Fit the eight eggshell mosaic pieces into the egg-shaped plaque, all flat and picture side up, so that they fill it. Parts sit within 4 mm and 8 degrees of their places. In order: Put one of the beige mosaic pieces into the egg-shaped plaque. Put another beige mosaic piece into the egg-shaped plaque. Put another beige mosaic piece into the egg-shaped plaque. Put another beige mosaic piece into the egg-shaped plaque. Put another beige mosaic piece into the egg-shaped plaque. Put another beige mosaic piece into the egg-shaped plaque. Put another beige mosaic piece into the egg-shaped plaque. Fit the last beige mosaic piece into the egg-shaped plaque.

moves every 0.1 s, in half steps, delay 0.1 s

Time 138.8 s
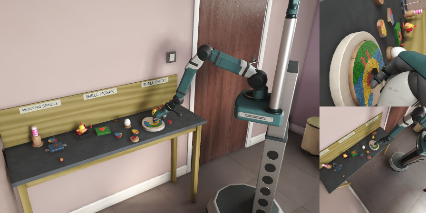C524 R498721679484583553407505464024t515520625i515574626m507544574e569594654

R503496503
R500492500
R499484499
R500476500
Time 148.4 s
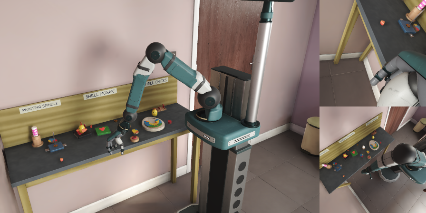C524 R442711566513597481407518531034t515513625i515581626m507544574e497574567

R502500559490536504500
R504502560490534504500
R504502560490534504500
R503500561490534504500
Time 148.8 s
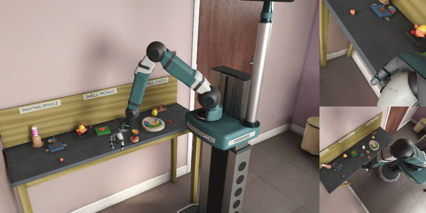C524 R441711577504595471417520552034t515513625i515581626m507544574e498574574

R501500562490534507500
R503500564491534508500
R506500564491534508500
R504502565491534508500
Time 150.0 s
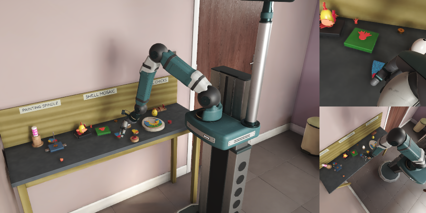C524 R440714620458584465471524593034t515513625i515581626m507544574e500581597

R505518581495530515500
R506516567497526514500
R506512550498518510500
R504506527498510504500
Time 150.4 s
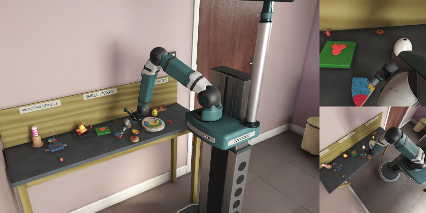C524 R440717635443577472488526596034t515513625i515581626m507544574e500587605

hold
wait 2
R501500501
hold
R503500500
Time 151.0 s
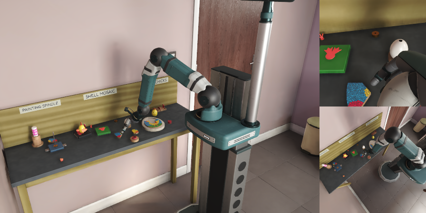C524 R440718637441576473491526596034t515513625i515581626m507544574e501589607

hold
hold
hold
R499512499
R497526497
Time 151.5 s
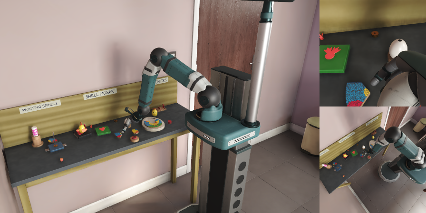C524 R441718637441576473491526596034t515513625i515581626m507544574e501589607

R499526496
R500518494501498501500
R499510490
R499504484500496500500
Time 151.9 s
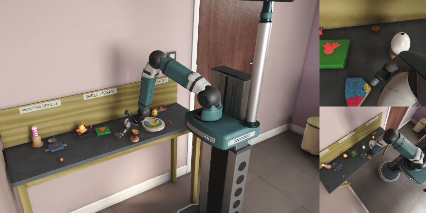C524 R440722637441576473490526596034t515513625i515581626m507544574e499593608

R499500476
R499498467500494500500
R498500463500492500500
R492500463500492500500
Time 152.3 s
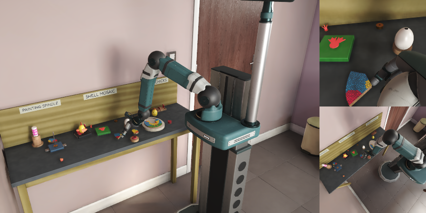C524 R440723632442576472487526596034t515513625i515581626m507544574e498592606

R488500462500492500500
R485500464500492500500
R481500466500492500500
R478500468500492500500
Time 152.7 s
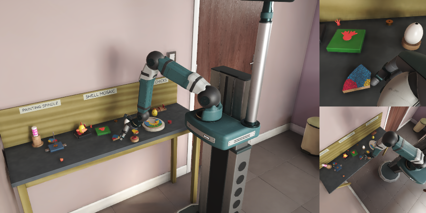C524 R439723624444576468481525595034t515513625i515581626m507544574e496592602

R477500473500494500500
R481498477500494500500
R492490486
R500480494
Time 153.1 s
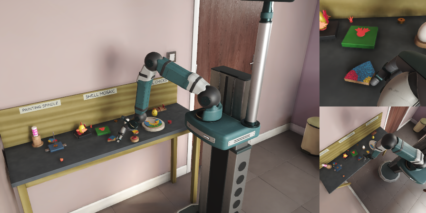C524 R434723618446576466476525594034t515513625i515581626m507544574e494592599

R501476501
R498476504500502500500
R493476507
R487476510
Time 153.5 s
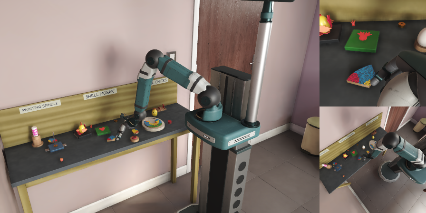C524 R434718618445576465476526594034t515513625i515581626m507544574e495588598

R483482514
R480488517500502500500
R476498518
R476508518
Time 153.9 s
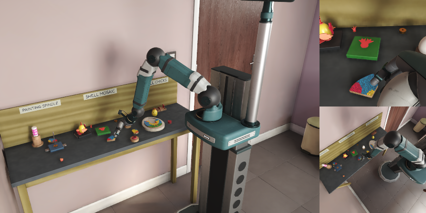C524 R431714620445576466477526594034t515513625i515581626m507544574e497586597

R478516518
R484518515
R491512508
hold
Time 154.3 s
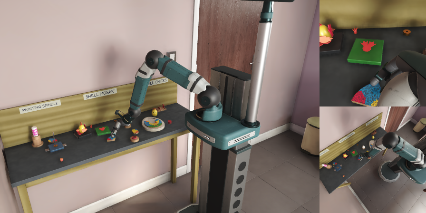C524 R426717624445576466478526594034t515513625i515581626m507544574e495590599

R501500501
hold
R500498503
R497492506500502500500
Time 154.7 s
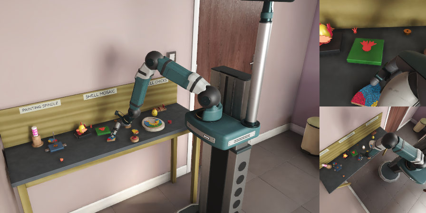C524 R426718624445576466478526594034t515513625i515581626m507544574e495591599

R494486508
R493488513500502500500
R493496513
R494504511
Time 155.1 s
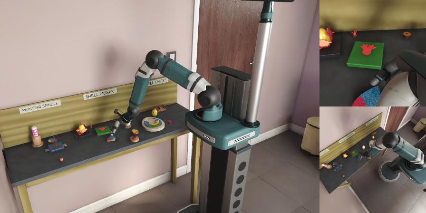C524 R424715626445576467478526594034t515513625i515581626m507544574e495590599

R496512510
R496522507500502500500
R497528506
R500526503
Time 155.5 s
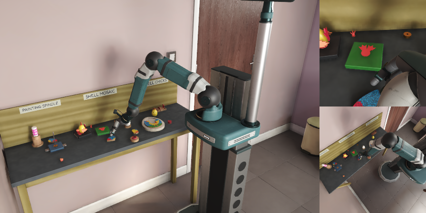C524 R423718628445576467479526594034t515513625i515581626m507544574e494593600

R503522500
R507512496
R513504493
R523500492
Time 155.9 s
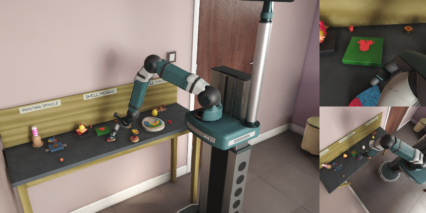C524 R424723628444576467479526594034t515513625i515581626m507544574e493596601

R531500489
R533500485
R532500481
R530500477
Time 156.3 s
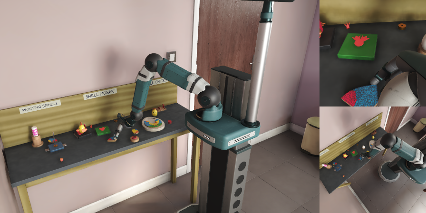C524 R430723626444576467480526595034t515513625i515581626m507544574e494594601

R529500475
R523500475500498500500
R517498478
R509490489
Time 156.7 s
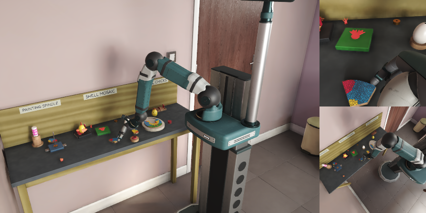C524 R436723621444576467479526594034t515513625i515581626m507544574e495592600

R501482499
R498482504503498500500
R497486506507494502500
R494492503511492503500
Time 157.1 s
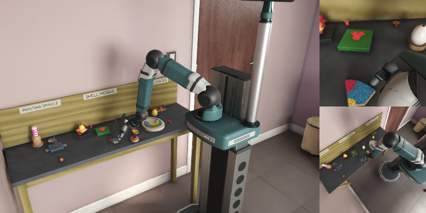C524 R437720620445576467478525594034t515513625i515581626m507544574e496589599

R490498501514488503500
R489502500520484506500
R486502500525482509500
R487502501522484509500
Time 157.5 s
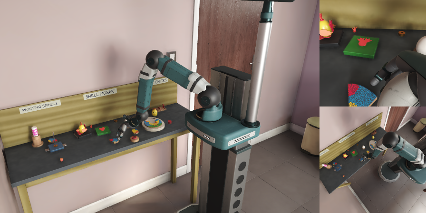C524 R435719621445578471469514594034t515513625i515581626m507544574e495591600

R490502501517490506500
R494502500508494503500
hold
hold
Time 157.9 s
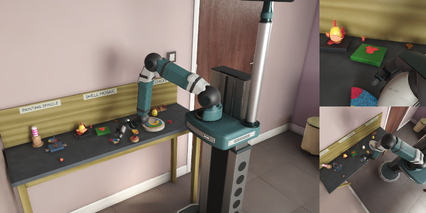C524 R433719621444579476460500592034t515513625i515581626m507544574e494594600

hold
R493506498500500503500
R486510497498500504500
R489512497
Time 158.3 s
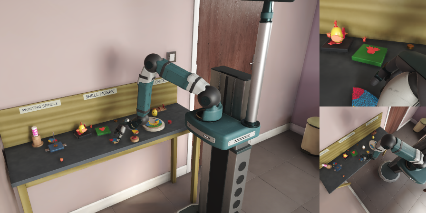C524 R432720621443578475460500592034t515513625i515581626m507544574e493595600

R494514497499500501500
R499518499
R500520500
R499512501
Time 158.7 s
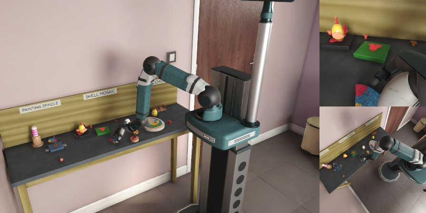C524 R431724620442577475461500592034t515513625i515581626m507544574e492598600

R500504500
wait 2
Rt500507500i500495500
hold
Rt500506500i500495500
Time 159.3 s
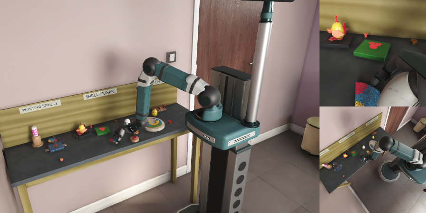C524 R431725620442577475461500592032t515514625i515580626m507544574e491600600

Rt500505500i500494500
Rt500501500i500498500
Rt501505499i501494499m500500499
Rt501506499i501493499m500500497
Rt501508499i501492499
